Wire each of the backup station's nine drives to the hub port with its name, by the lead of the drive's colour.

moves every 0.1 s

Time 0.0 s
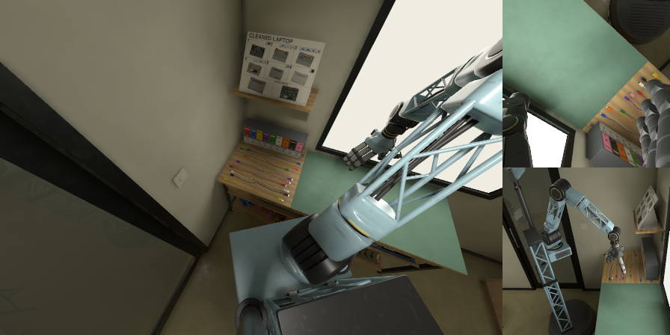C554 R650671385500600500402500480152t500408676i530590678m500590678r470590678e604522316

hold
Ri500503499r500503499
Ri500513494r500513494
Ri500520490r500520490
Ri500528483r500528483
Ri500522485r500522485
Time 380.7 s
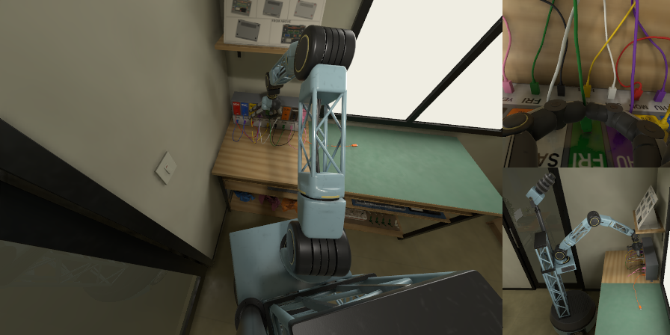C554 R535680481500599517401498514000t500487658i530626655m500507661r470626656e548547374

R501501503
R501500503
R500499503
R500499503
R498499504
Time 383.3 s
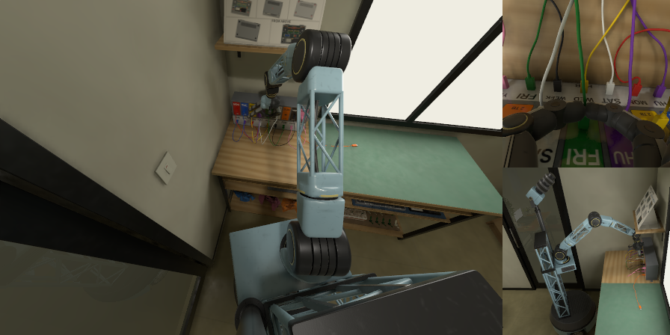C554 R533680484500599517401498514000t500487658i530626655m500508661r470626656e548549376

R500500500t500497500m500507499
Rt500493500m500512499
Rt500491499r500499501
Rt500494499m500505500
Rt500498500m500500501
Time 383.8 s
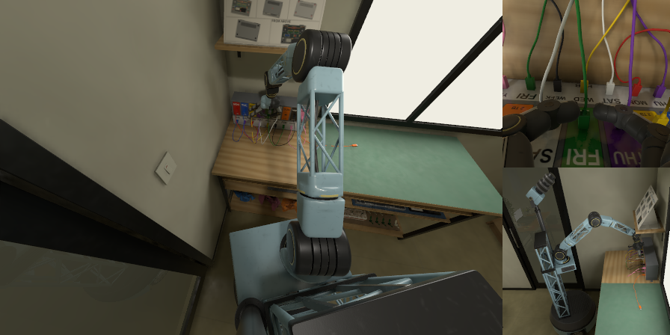C554 R533680484500599517401498514016t500480657i530624657m500519660r470625657e548549376

R500498498m500499500
R499490493m500499500
R498482484t500501500
R494477465
R495480450500501500500
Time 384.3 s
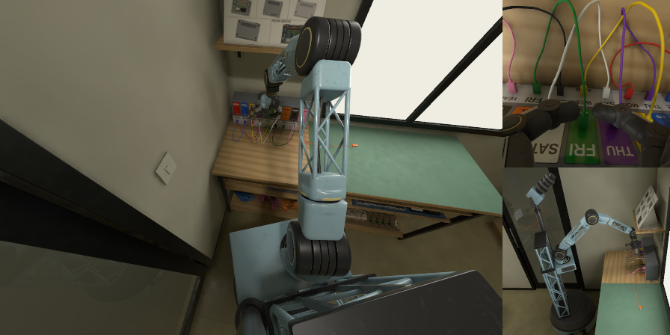C554 R532674474500598517401497514014t500480658i530624657m500518660r470625657e547542369

R512487449500505500500
R535496459499509500500
R555503474498512500500
R565504486498514500500
R568504492499515500500
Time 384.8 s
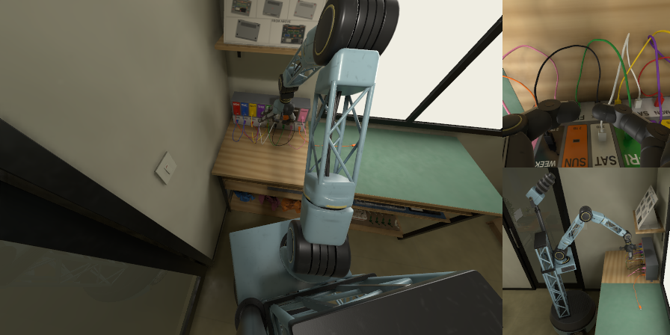C554 R554672459503599517405498532014t500480658i530624657m500518660r470625657e553531358

R570504492499515501500
R569504491499515501500
R569504492499514500500
R568505492500514500500
R569505492500515500500
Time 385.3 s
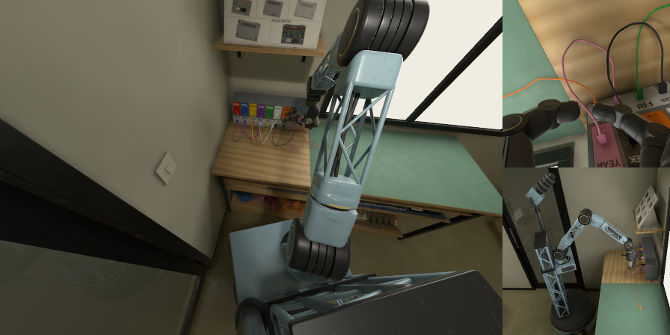C554 R589675454506599515417497555014t500480658i530624657m500518660r470625657e566532357

R570504492500515500500
R569506493499516500500e520510505
R567510493499517500500
R567513493500519500500
R566517493500520500500
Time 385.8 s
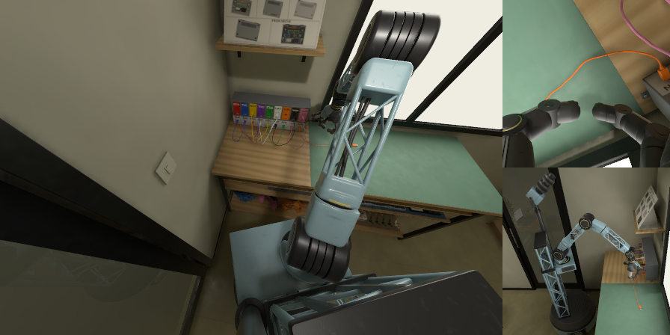C554 R623679450509599511437497578014t500480658i530624657m500518660r470625657e578537359

R566520494500522500500
R564524495500523500500
R564526495500524500500
R564526494500524500500
R561527494500524500500
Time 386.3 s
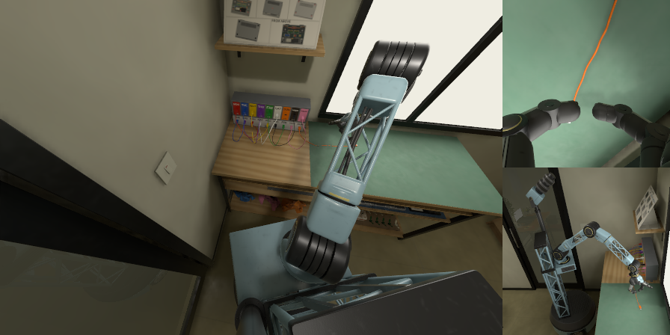C554 R656692447511599506474497597014t500480658i530624657m500518660r470625657e591552367

R550532496501519500500
R535536498501513499500
R518532499501507499500
R505523500
R499511500
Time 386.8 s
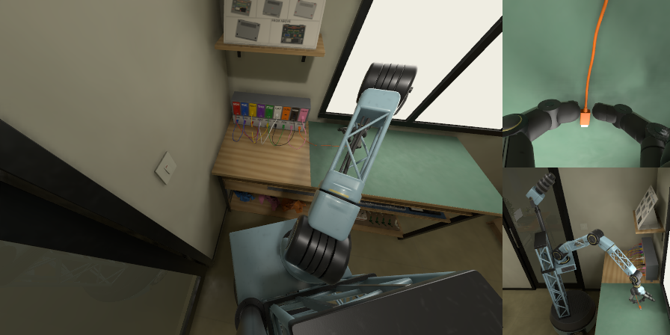C554 R669707446512599505491496600014t500480658i530624657m500518660r470625657e600566373

hold
hold
hold
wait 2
R500501500
R502503500
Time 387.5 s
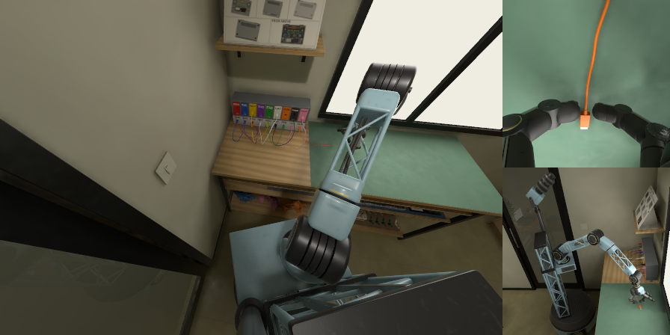C554 R669707446513599505491496600014t500480658i530624657m500518660r470625657e600567373

R503505501499501500500
R504505501
R503505502500501500500
R503504500500501500500
R503505500
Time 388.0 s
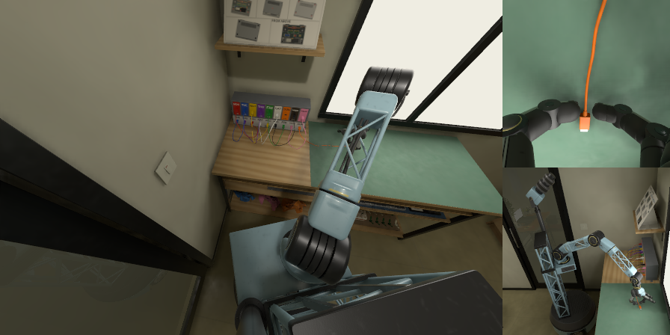C554 R670710446512599504492497600014t500480658i530624657m500518660r470625657e601570374

R503504501
R503503500
R503501500
R502502500
R502502501
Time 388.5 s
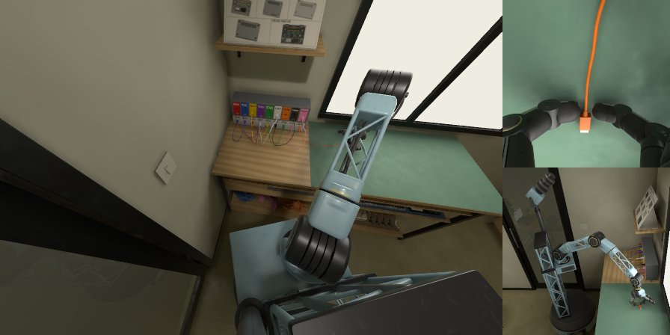C554 R672711446513599504493497600014t500480658i530624657m500518660r470625657e602572375

R503502500
R503502500
R503503500
R502503501
R499500500t500500501
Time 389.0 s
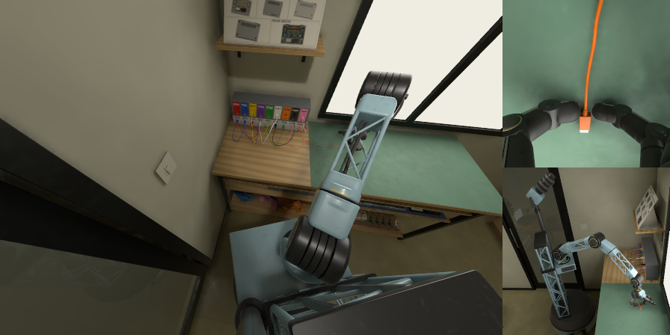C554 R673712447513599504493497600013t500481657i530624657m500517660r470625657e603573375

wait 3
Rt500499501
hold
hold
R501500500
R502501500
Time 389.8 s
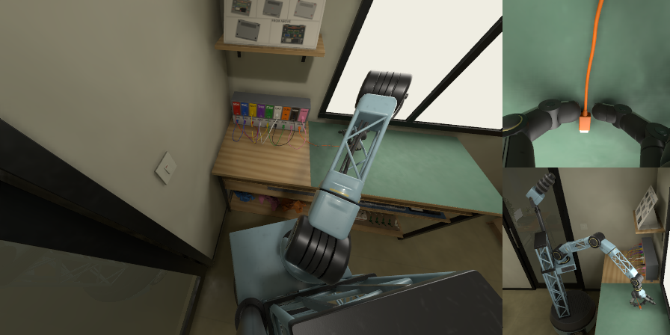C554 R673712446513599504493497600013t500481658i530624657m500517660r470625657e603573375

hold
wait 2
Rt500502501m500498500
Rt500504500m500495500
hold
Rt500504500m500495500
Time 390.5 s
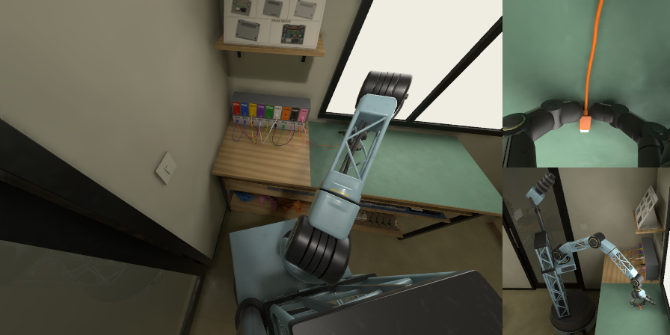C554 R673712446513599504493497600006t500484657i530624657m500513660r470625657e603573375

Rm500495500
Rt500503500m500495500
R500501500t500503500m500495500
Rt500503500
Rt500501499m500496498
Rt500502499i500497502m500495497r500498501
Ri500496503r500497502
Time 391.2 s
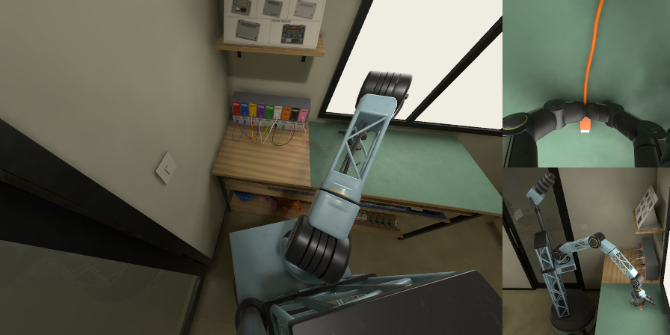C554 R673712446513599504493497600000t500487657i530624658m500508660r470624658e603573375

Ri500496504r500498502
R500500500i500497503r500496503
R500498500
R500493500i500498501
R500486499t500503499m500495498r500499501
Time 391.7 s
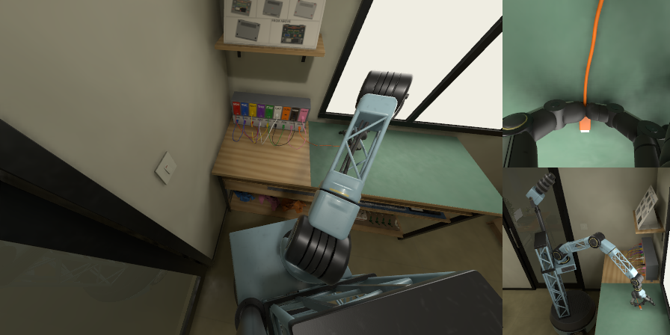C554 R673711446512599504493497600000t500487657i530619662m500508660r470618662e603572375

R500482499i500498501m500494497r500498502
R499481500t500504498i500496503m500493496r500496504
R499485500i500495504m500492496r500494504
R500491500t500505497i500494504m500491495r500496503
Ri500494504
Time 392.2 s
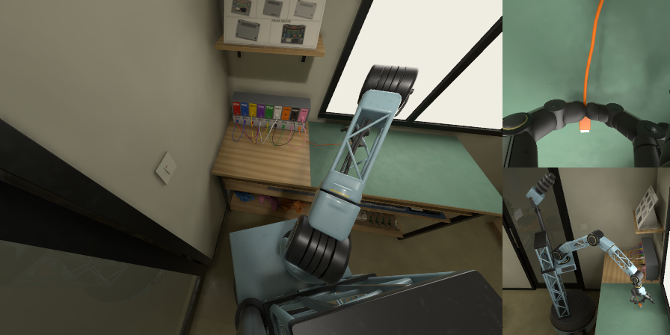C554 R673703446513599504493497600000t500487658i530613666m500508660r470613666e602567373

Rt500506497i500495504m500490494r500496503
Ri500496503m500489494
Ri500512491r500513490
Ri500517487r500516487
hold
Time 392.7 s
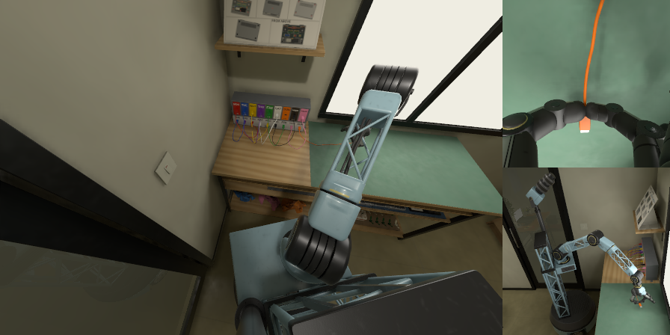C554 R673704446513599504493497600000t500487658i530619662m500508660r470620661e602568373

hold
hold
hold
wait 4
R496488501
R492475502
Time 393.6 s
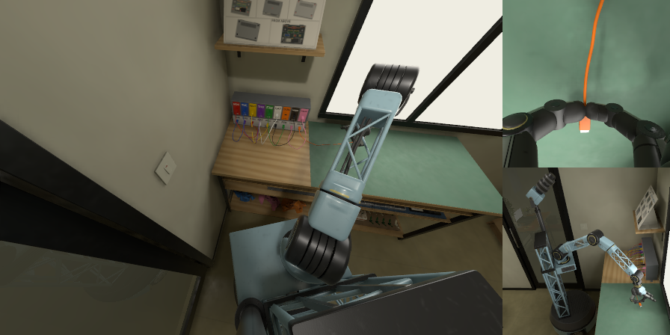C554 R672701446513599504493497600000t500487658i530626656m500508660r470626656e601567372

R482458503500497500500
R471452503500492500500
R454459502500481499500
R440475499499471499500
R432487498498466499500
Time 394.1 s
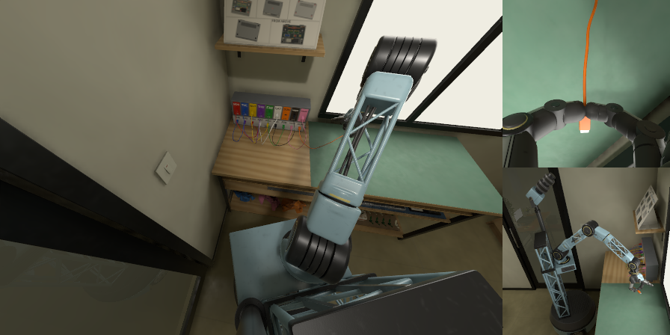C554 R651683447512599508463497593000t500487658i530626656m500508660r470626656e591549365

R431489499499466499500
R431490500499469500500
R432491501499472500500
R432493503499477500500
R431493503500480500500
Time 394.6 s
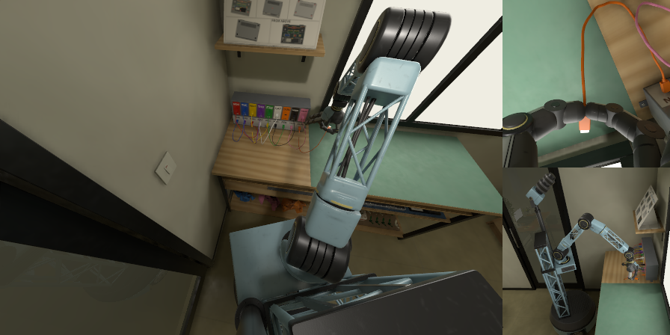C554 R617678448509599512423499564000t500487658i530626656m500508660r470626656e580536357

R430494504500481500500
R432495505500482500500
R432495506499483500500
R431494505499483500500
R431494505500483500500
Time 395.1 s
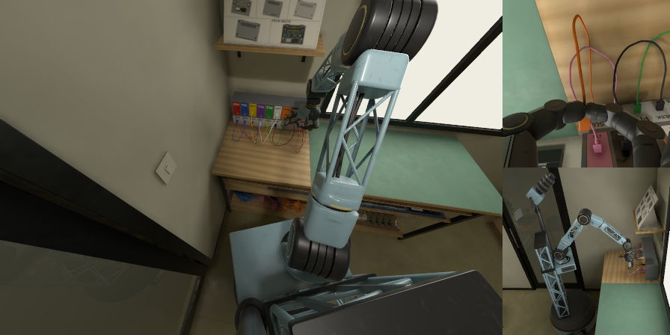C554 R581676451506599514407500536000t500487658i530626656m500507660r470626656e568531355

R433495506500483501500
R440499514500484501500
R451504526500486500500
R475512539500492500500
R496516545
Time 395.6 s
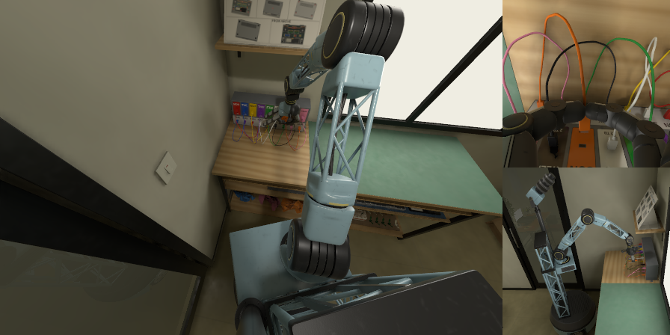C554 R559677463503599515401500515000t500487658i530626656m500507660r470626656e560535361

R507515538e502527527
R506509525
R502503512
hold
hold
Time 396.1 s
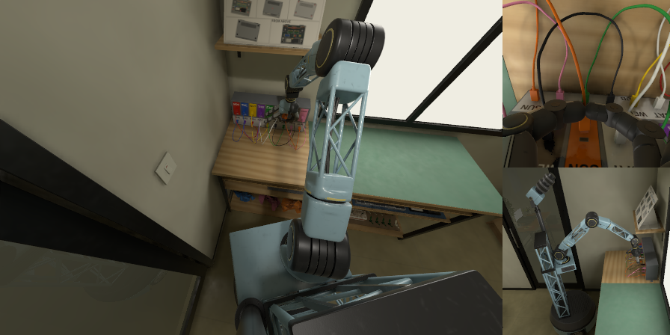C554 R560681473502599515401500515000t500487658i530626656m500507660r470626656e561543370

hold
hold
hold
R500497503500500503500
R501494507499500505500
R502496508499500505500
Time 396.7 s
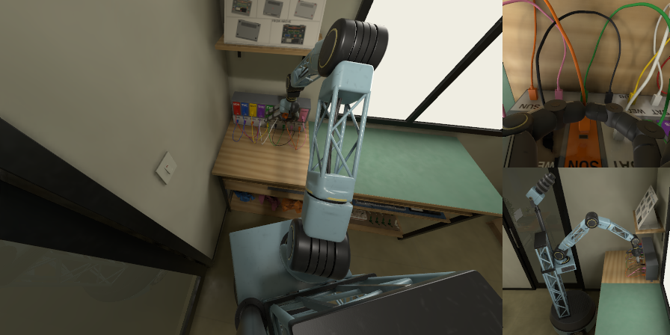C554 R560680474499599515401497515000t500487658i530626656m500507660r470626655e563544370

R502501507
R500503505
R501502505
R501501504
R500500503
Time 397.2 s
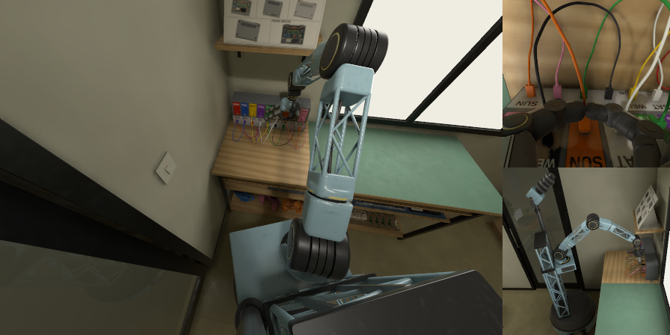C554 R561681477497599514401494515000t500487658i530626656m500507660r470626656e565547371

R500500503
hold
R500499503
R499498503
R499498504
